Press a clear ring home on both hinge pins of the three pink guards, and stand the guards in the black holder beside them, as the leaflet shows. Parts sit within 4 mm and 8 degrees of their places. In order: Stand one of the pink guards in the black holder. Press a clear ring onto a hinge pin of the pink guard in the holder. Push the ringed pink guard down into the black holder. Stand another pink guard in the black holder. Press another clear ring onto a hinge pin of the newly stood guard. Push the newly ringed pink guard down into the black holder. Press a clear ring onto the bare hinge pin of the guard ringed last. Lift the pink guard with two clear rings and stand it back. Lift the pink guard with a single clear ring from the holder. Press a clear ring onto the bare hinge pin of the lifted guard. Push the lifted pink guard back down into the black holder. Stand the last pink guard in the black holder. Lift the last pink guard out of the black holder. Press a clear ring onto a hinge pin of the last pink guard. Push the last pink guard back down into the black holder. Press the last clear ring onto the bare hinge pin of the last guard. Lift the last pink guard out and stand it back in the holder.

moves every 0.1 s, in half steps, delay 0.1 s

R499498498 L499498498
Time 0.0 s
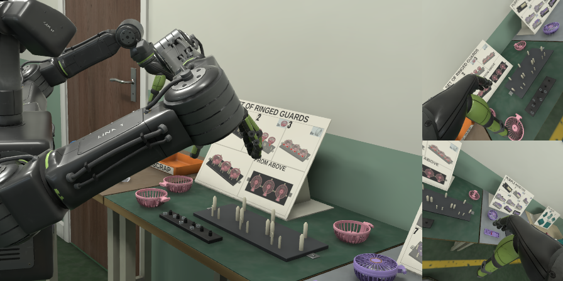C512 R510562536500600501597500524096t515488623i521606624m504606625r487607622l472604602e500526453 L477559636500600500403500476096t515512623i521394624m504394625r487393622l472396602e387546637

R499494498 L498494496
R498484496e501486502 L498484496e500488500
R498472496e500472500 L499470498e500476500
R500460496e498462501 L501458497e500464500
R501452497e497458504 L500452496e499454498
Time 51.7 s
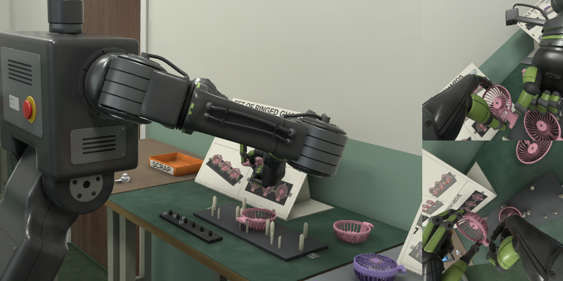C512 R530590611434519573542590515000t517535606i519554609m507545563r490543556l478542551e547549495 L538583623532595506409532473083t515503625i523405626m506405626r490457556l478458551e432547650

hold
R496498502503502501500t501508495i502491495
R491500505505506504500t501509495
R489500508505508504500
R487500509506506503500
R486502512508506502500
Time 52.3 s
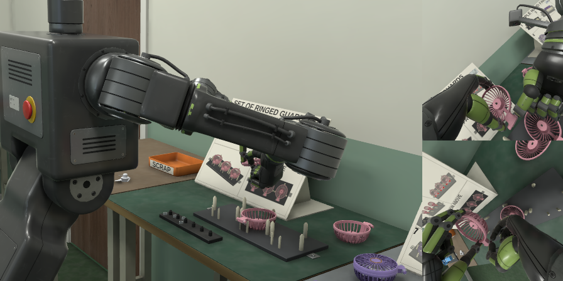C512 R529590612437515576541590516000t517535606i520554609m507545563r490543556l478542551e546550495 L538583623531595507409532473083t511503625i523406626m506405626r490457556l478458551e432547650

R486502512509504500500e499502507 Lt507468501m501517499
R488500511510502493500e499500507
R488498511511498487500e498504505 Lt512467502m500517499
R487498509511498487500 Lt514467502
R487500509509498491500 Lt517467502i497517500
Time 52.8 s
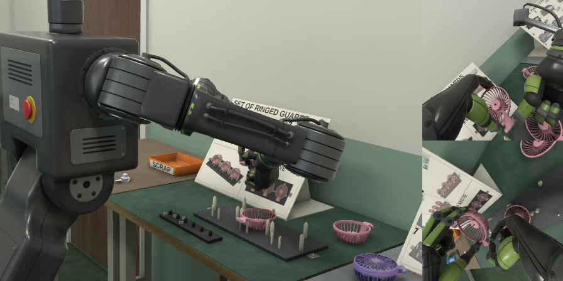C512 R527591615439512578546586523000t517535606i520554609m507545563r490543556l478542551e546552495 L538583624531595507409532474083t506504624i524407626m507405626r490457556l478458551e431547651

R487498509499500503500
R487496509488502516500 Lt519467502m499517499
R487494509479502525500
R486494508478502530500 Lt521466502m499516499
hold
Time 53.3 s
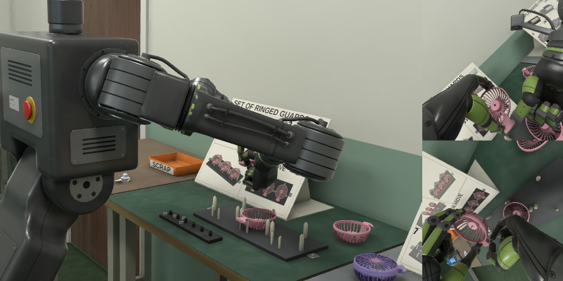C512 R526591615440512579536592514000t517535606i520555609m507545563r490543556l478542551e546552497 L537583624531595507409532475083t507505624i522408626m506405626r490457556l478458551e431547651

R488494507504498495500
R488496507512496484500 Lt521464502i498515500
hold
hold
L502496487
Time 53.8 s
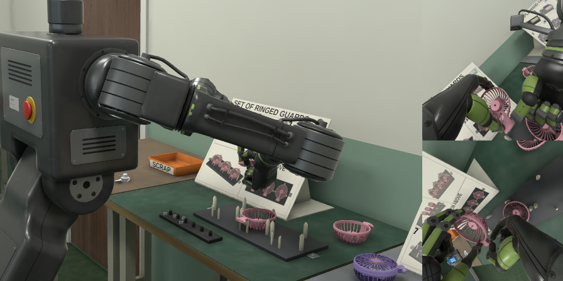C512 R526591615440511579538591516000t517535605i520555609m507545563r490543556l478542551e546552497 L537583624531595507409532475083t510505624i522408626m505406626r490457556l478458551e431547651

hold
R489496508505498493500
R489496508515496481500t502508497 Lt520465501i498515500m499515499
R487496509
R484496509497498506500e501494518
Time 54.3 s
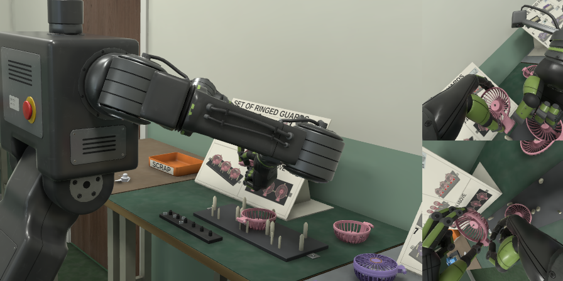C512 R526591616440512579545587521000t517535606i520555609m507545563r490543556l478542551e546552496 L537583624531595508409532475083t510505625i521408626m504406626r490457556l478458551e431547651

R484496509485500522500
R484494509480502527500
hold
R486496508504498495500 Lt521464501
R488496507511496487500
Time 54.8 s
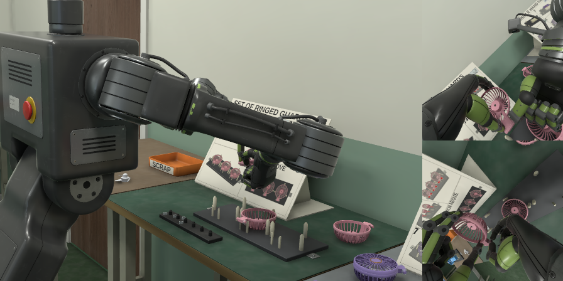C512 R526591616440511579533594512000t517535606i520555608m507545563r490543556l478542551e546551499 L537583625531595508408531475083t510505625i521408626m504406626r490457556l478458551e431547651

hold
hold
hold
R492496502
R496494497
R499494494
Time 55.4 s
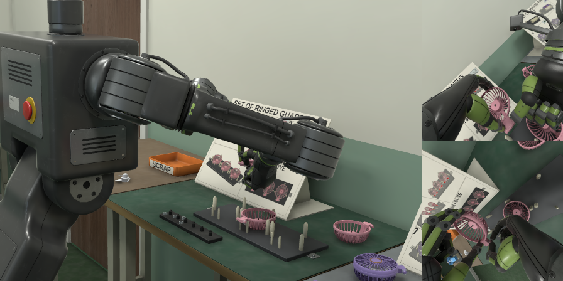C512 R526591616439511579537591516000t517535606i520554608m507545563r490543556l478542551e546551497 L537583624531595507408532475083t512504625i521408626m503406626r490457556l478458551e431547651

R501494490
R503494489
R503494489 Li498517500
R501496490 Lt509466501
R502496492 Lt505466501i499518501
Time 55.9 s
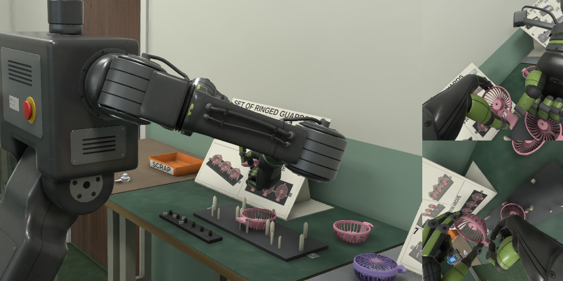C512 R529590612439511579537591516000t518535606i520554609m507545563r490543556l478542551e546551494 L538583623531595507409532474082t523503625i520406626m503406626r490457556l478458551e431547651

R502496492i501490494 Lt501467501m502514499
R501496493 Lt498467501i500519501
R499498494 Lt495467501
Lt493468501i501520501m502515499
R498498496 Lt491467501
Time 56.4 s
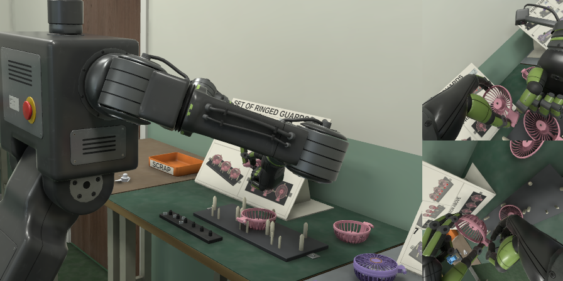C512 R530590610439511578537591516000t518534607i519554609m507545563r490543556l478542551e546551492 L538583623531595506409532474082t526503626i520405626m503406626r490457556l478458551e432547650

Lt491467501m503515499
Lt490467501
hold
R503498494t501507496i501494496 L493502504t490467500m501516498
R516494475501500497500t500503499i500498499 L479514511500504509500t490467500
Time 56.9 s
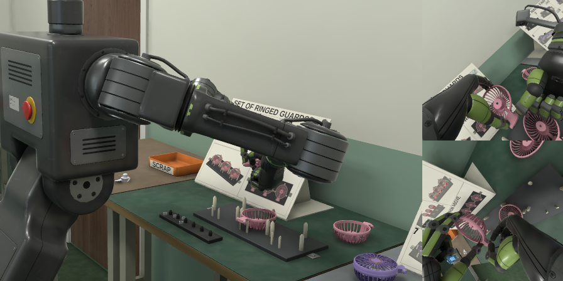C512 R529590610439511578537591516000t518534607i519553609m507545563r490543556l478542551e546551492 L538583622532595506409532473083t522503626i522406626m505405626r490457556l478458551e432548650

R534492457500498496500t500499500i500501500 L459530520500506516500t488467500
R534492450500488487500t499488501i498515501m500500502r500499502l500499501 L445542525500508521500
R528492455497478474500t499491502m500499507r500498506l500499503e505480475 L437552527498510526500t501467501i499518500m501518498
R518494465497468461500t499495501m500499508r500499504e506474490 L442554527496512527500
R509496475497460452500t499500499m499499508r500498506l501499506 L451554522498510526500t506468501
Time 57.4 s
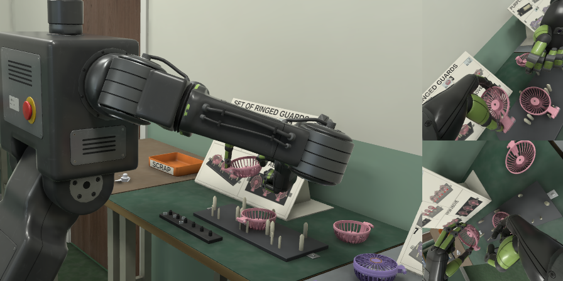C512 R536589601434518573545587519010t518528607i518561608m507545565r490542558l478541552e547549484 L527592628517598504404518478083t508503625i523407626m506404626r490457556l478458551e425546653

R504498478497456447500t500501499m499500505r500499505l501500503 L469550514498510526500
R501500477496456446500l500500503 L485544506498508522500t506467502m500518499
R501498477496456446500m500500502l500500502 L497522499499504512500
R499498478494456447500r500500501 L498506496
R498496479494456447500 Lt504467502
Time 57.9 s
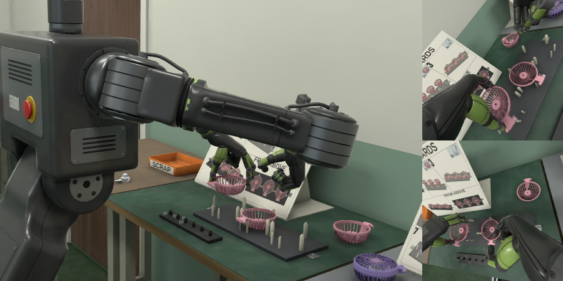C512 R538591593429555543570559540011t517529607i518565608m506544573r490541565l478540558e548542485 L519605631498600502401498486083t512504625i523407626m506405626r490457556l478458551e424546653

R495498478496456446500e505474504
R497498477496456446500e504472500
R497500477496456446500e503478501
R494500476494456447500l501499501e502484499
R494502476495456448500e502484495
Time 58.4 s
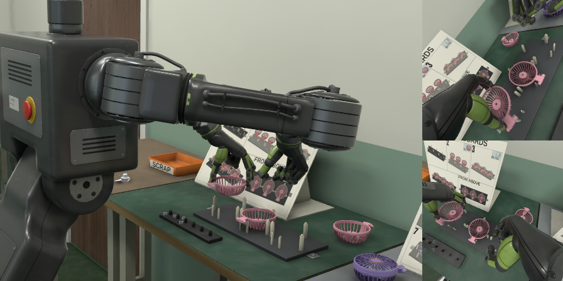C512 R538592587450585517571528565011t517529607i518565608m506543574r490540566l478540559e549536485 L519605631497600502401498486083t514504625i523407626m506405626r490457556l478458551e424546653

R494502476496458450500e501486497 Lt503467502i497518501m499517499
R493502479496462454500e500490496 Le503496501
R495502482498470462500e500494496
R495500487498478471500
R495500491499488485500
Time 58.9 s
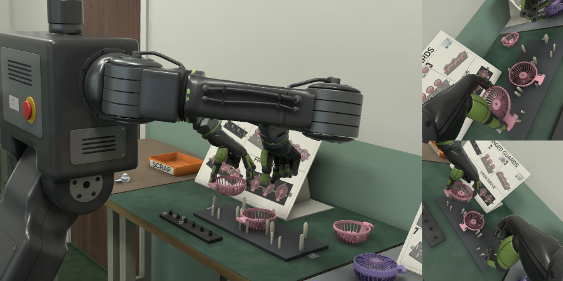C512 R539594580494600501546502589011t517529607i518565608m506543574r490540566l479539559e550532483 L519605631498600502401498485083t515503626i522406626m504405626r490457556l478458551e424545653

hold
hold
Lt500468501i499519500
L499502498
L500518496499496498500
L502536492498492496500
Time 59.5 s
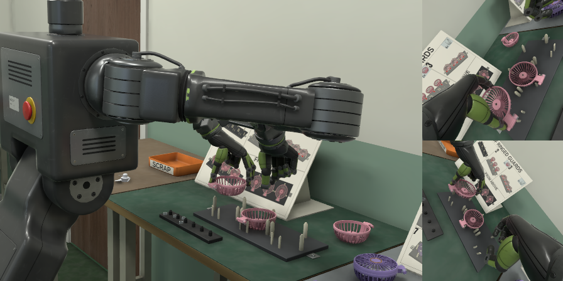C512 R539594579501600500541499591011t517529607i518565608m506543574r490540566l479539559e550532483 L519605631497600502401498485083t515503625i522406626m504405626r490457556l478458551e424545653

R499498498 L501544493498494496500
L500538496
L499522498
hold
Lt499468501m502517499
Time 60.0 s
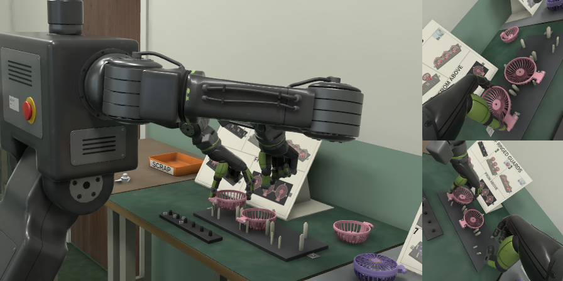C512 R539594579501600500541499591011t517529607i518565608m506543574r490540566l479539559e550532483 L520615630499600500402499482083t515504625i522407626m504405626r490457556l478458551e425551651

hold
hold
hold
L497500499
L497504499497496499500
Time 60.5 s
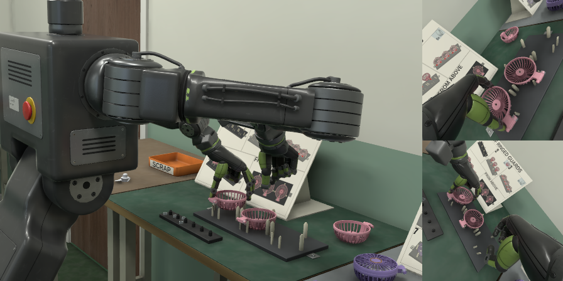C512 R539594579501600500541499591011t517529607i518565608m506543574r490540566l479539559e550532483 L520615630499600501402499482083t513504625i522407626m506405626r490457556l478458551e425551651

L499508498
L499510498
L499510498
L497510499
L497510499t502467502i499518501e506498499
